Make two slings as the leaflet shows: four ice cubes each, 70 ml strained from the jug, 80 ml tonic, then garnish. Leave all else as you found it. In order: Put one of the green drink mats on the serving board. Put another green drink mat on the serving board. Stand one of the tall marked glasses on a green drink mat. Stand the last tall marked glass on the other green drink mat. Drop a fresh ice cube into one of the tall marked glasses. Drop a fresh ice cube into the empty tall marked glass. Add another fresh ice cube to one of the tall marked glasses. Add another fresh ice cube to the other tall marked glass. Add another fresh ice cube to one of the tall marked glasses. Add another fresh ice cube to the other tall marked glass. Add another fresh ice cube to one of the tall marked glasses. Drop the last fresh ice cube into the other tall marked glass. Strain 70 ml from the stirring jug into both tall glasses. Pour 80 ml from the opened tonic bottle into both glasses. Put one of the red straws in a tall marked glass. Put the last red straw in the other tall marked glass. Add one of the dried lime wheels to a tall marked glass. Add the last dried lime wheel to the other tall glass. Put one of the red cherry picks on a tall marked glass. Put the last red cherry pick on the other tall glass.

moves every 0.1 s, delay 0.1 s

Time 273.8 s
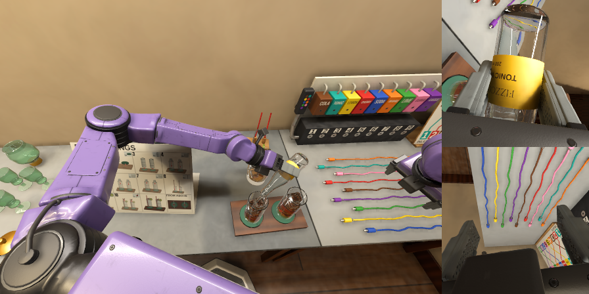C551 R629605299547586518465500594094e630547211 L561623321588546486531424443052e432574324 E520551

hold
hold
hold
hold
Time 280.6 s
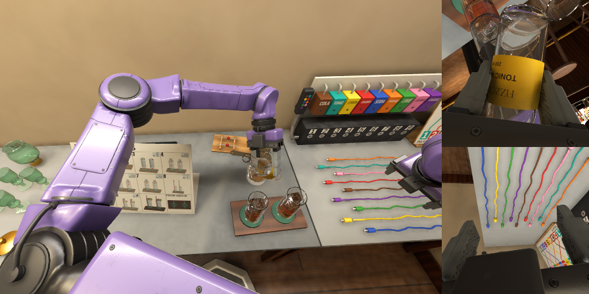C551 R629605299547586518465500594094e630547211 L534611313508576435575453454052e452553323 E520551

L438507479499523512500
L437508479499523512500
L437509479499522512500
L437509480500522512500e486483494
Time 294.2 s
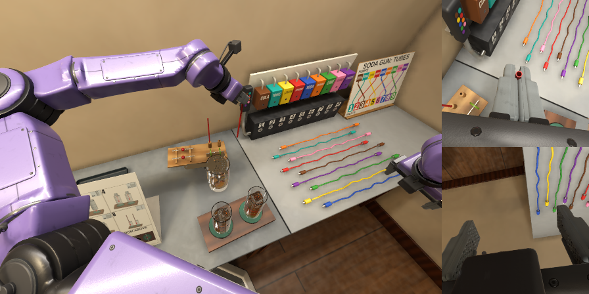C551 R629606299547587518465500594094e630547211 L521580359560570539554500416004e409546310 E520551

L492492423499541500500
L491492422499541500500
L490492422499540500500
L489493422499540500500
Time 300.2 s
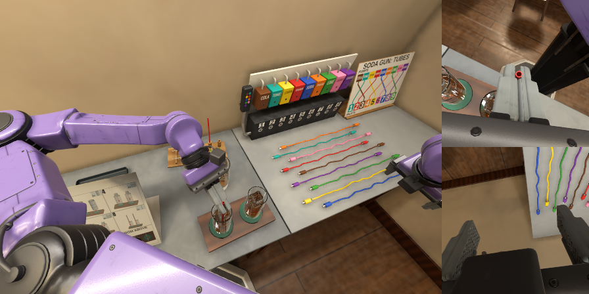C551 R629606299547586518465500594094e630547211 L504606284546567442422500438004e396564305 E520551

L498522501499500499500
L498524502499499498500
L496522502500499497500
L495519501500500496500
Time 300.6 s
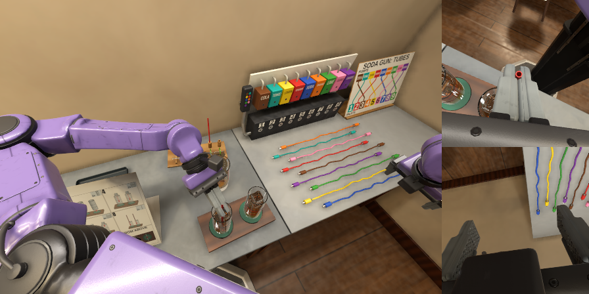C551 R629606299547586518465500594094e630547211 L504612284547566442422501438004e395566305 E520551

L493515500500500496500
L492514500500500496500
L492513502499500495500
L492513503498500495500
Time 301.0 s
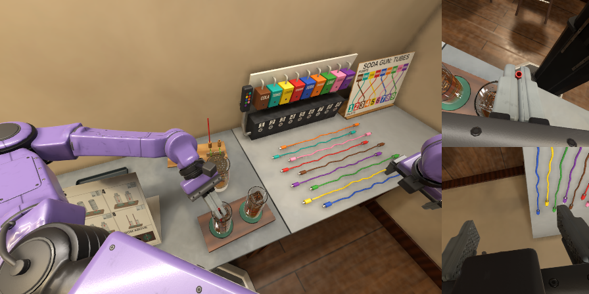C551 R629606299547586518465500594094e630547211 L502618284550564442422505437004e393569302 E520551

L492512505497500495500
L492511506497500495500
L493510507496500496500
L494509507495500496500
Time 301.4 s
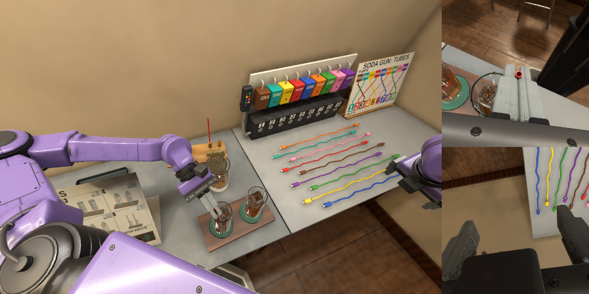C551 R629606299547586518465500594094e630547211 L499622286554559440422508437004e390571299 E520551

L495507506495500497500
L497505505
L498503503498500499500
hold
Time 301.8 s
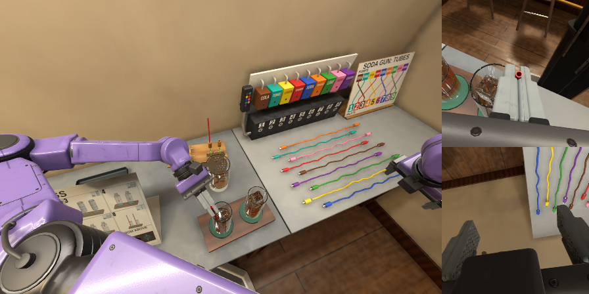C551 R629606299547586518465500594094e630547211 L497625288556553437423507437004e389573298 E520551

hold
hold
hold
L500499500500500500525
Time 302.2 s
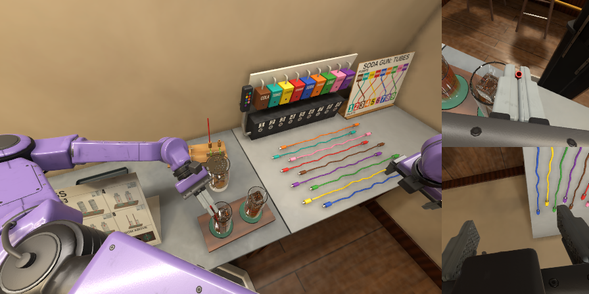C551 R629606299547586518465500594094e630547211 L497625288557553437423507437004e389573299 E520551

hold
hold
L500500500
hold
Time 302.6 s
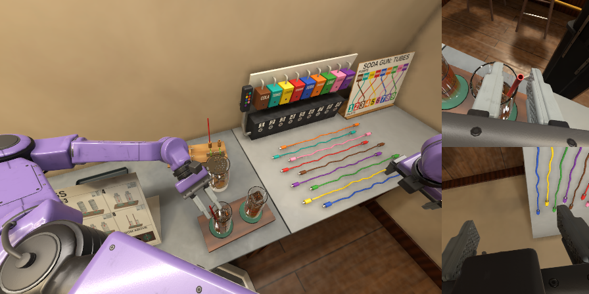C551 R629606299547586518465500594094e630547211 L497625288557553437423507437029e389573299 E520551

hold
L498495502
L496490506
L492482516500498501500
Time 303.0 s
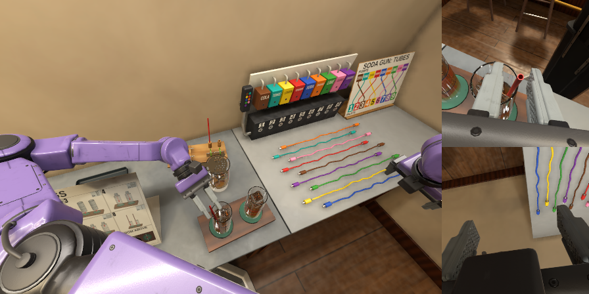C551 R629606299547586518465500594094e630547211 L497624289557553437423507437029e389573298 E520551

L490479528500494503511
L492484547500486506500
L495493564499478509500
L498501578499472511500
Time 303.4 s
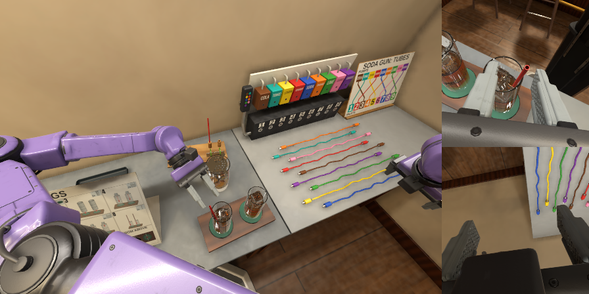C551 R629606299547586518465500594094e630547211 L494619297559555441427505432040e387571296 E520551

L498506584499468512500
L497507587499467512500
L494507588500465511500
L490505588501465509500
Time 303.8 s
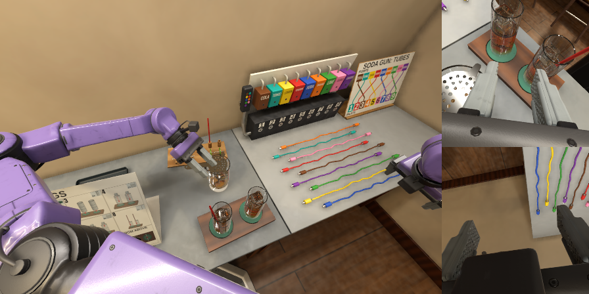C551 R629606299547586518465500594094e630547211 L493620324568562462455495411040e388570297 E520551

L486504588502464507500e505500507
L482503587503464506500
L480502587504464505500
L479501585505465503500
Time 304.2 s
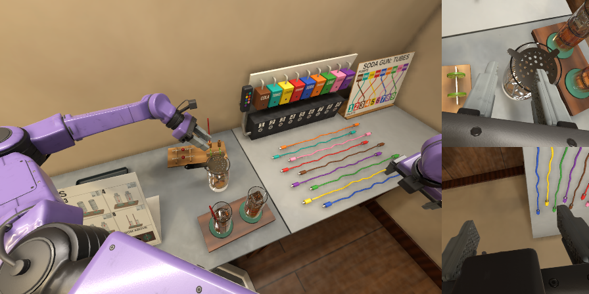C551 R629606299547586518465500594094e630547211 L489621354572569491495493400040e391569301 E520551

L480500580505467502500
L484500564504473501500
L488500546504481500500
L494500526503489500500
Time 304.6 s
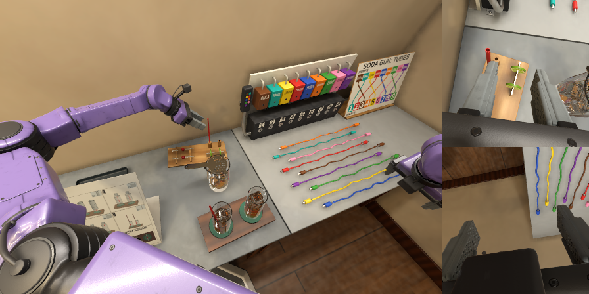C551 R629606299547586518465500594094e630547211 L482621381567571521532498405040e394568304 E520551

hold
hold
L500500500
hold
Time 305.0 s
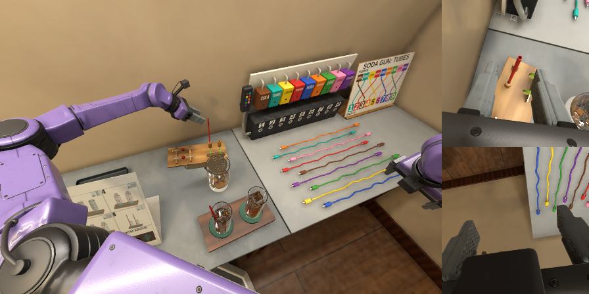C551 R629606299547586518465500594094e630547211 L480621388565571529541500409040e396568305 E520551

hold
L503503501
L506508502
L513516504500499500500
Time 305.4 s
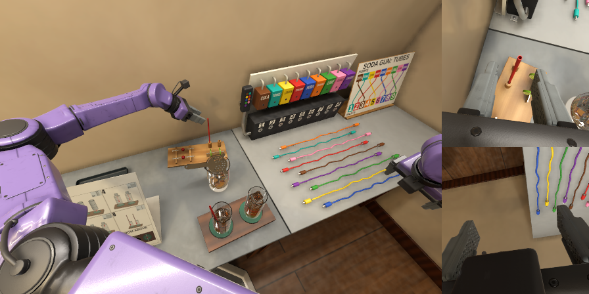C551 R629606299547586518465500594094e630547211 L481622388565571529541500409040e396568306 E520551

L519522506
L521524507
L519521506
L513515505
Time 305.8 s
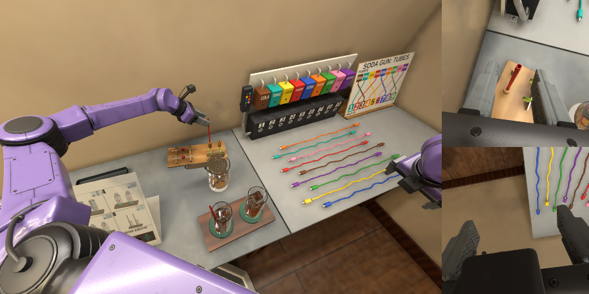C551 R629606299547586518465500594094e630547211 L486628390564571530542500409040e400569309 E520551

L508509503
hold
L502501500
hold
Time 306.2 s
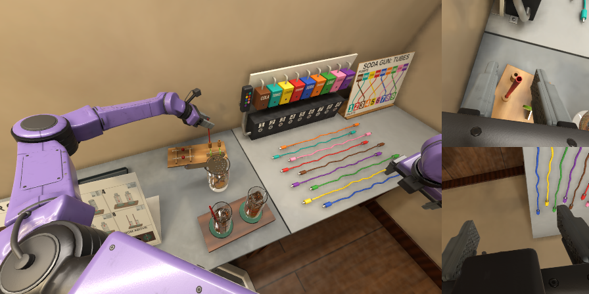C551 R629606299547586518465500594094e630547211 L490632391564571530542500409040e403571312 E520551

L500500500500500500460
L500500500
hold
hold
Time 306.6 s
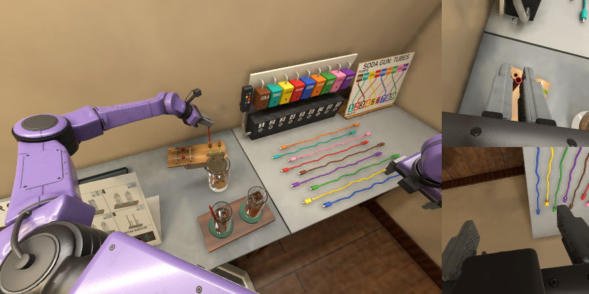C551 R629606299547586518465500594094e630547211 L490632391564571530542500409009e403571312 E520551

hold
hold
L500496500
L500490500
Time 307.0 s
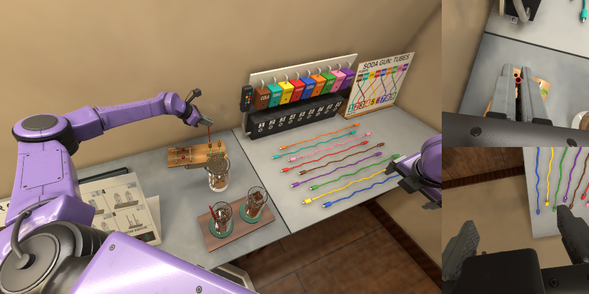C551 R629606299547586518465500594094e630547211 L490632391564571530542500409008e403571312 E520551

L500480500
L500471499
L501463497500501500500
L502458494500503500500
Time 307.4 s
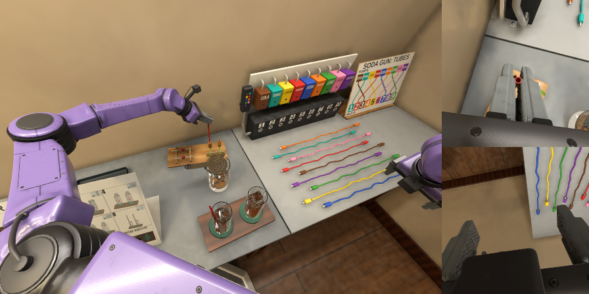C551 R629606299547586518465500594094e630547211 L490625391564571530542500409008e402568311 E520551

L506453483500510500500
L510448471500516501500
L514443460499522500500
L516440452499526500500
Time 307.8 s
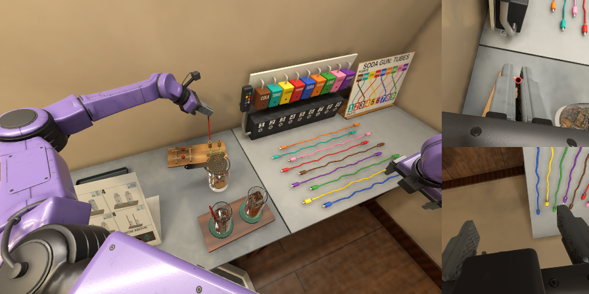C551 R629606299547586518465500594094e630547211 L491611386567571524534501406008e400564309 E520551

L517443448499528500500
L519447445499528500500
L523459441499528500500
L527470437499528500500
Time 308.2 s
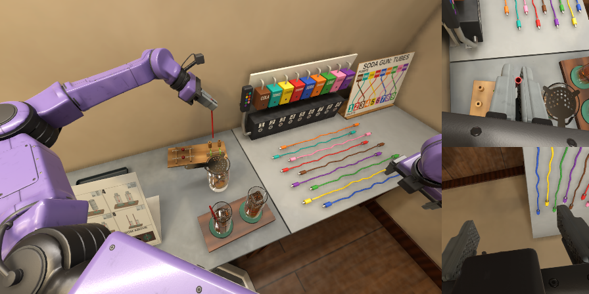C551 R629606299547586518465500594094e630547211 L497592370570571503504500400008e400559308 E520551

L532483432499529500500
L535492429499529500500
L537498427499529500500
L537501426500528500500
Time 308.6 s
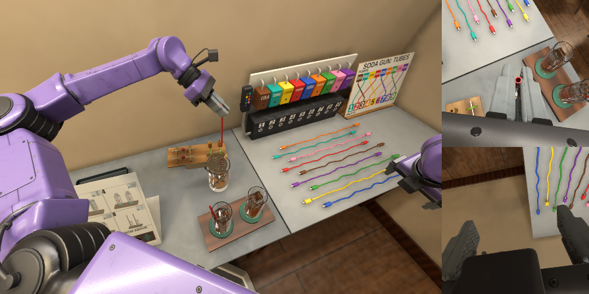C551 R629606299547586518465500594094e630547211 L507584348567571480472500404008e403556310 E520551

L536502426500528499500
L534503427499528499500
L532504429499527499500
L529505434499525500500
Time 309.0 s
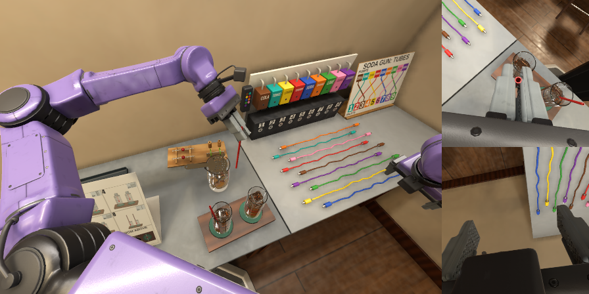C551 R629606299547586518465500594094e630547211 L519584323557571460442500418008e410554314 E520551

L522505447499520500500
L515503463499514500500
L507502479
hold
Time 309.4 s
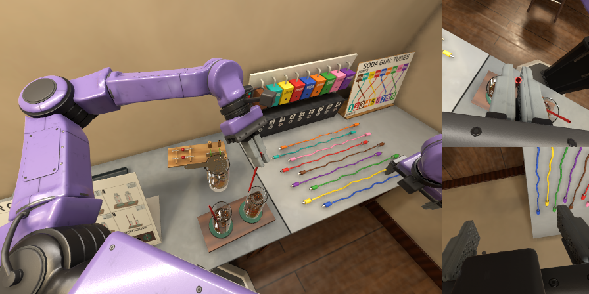C551 R629606299547586518465500594094e630547211 L528586304545571446424499435008e420552318 E520551

L500500497500501499500
L500500500
hold
hold
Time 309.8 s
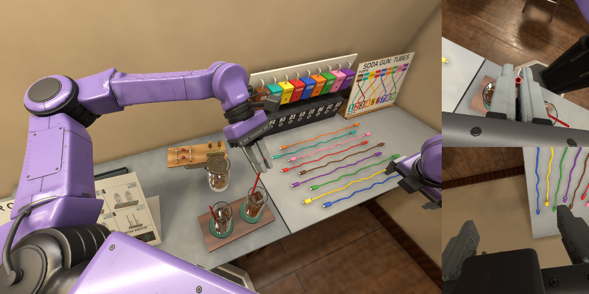C551 R629606299547586518465500594094e630547211 L529586301544571444422500438008e422552319 E520551

L501503500
L501508499
L501517499
L501526499
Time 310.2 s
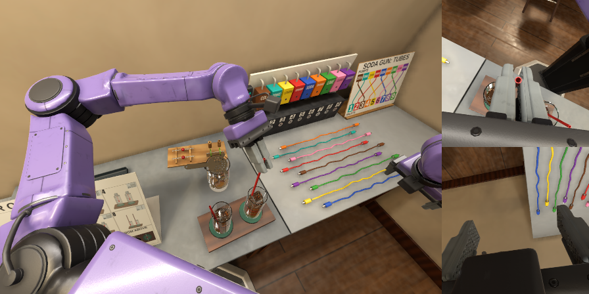C551 R629606299547586518465500594094e630547211 L529588301544571444422500438008e422553319 E520551

L501537500
L500545500
L499548500
L498547501498500499500
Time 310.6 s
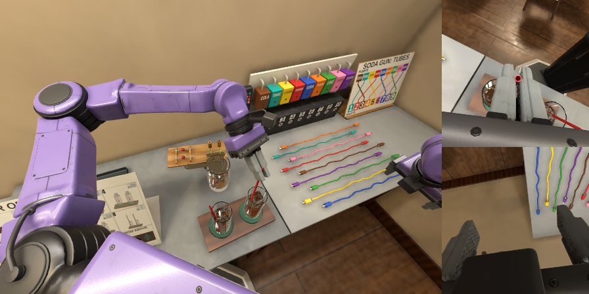C551 R629606299547586518465500594094e630547211 L529598301544570444422500438007e422557320 E520551

L498541503495500497500
L497536504493500495500
L497531503493499493500
L497530502494499492500
